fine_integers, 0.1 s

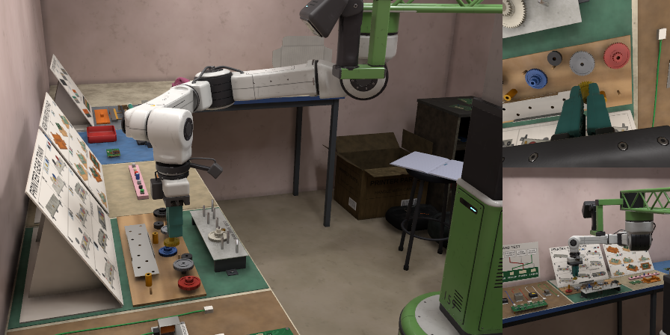R 802 218 117, 0 0 -100, -15 99 0, 10. Base. Camera 806 1259 626, -15 -93 -34, -99 15 2
80167,21772,11735,-2426,31274,6,991,0,0,0

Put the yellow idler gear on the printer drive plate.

76983,17255,11694,-2457,31332,-18,0,9,7,-2
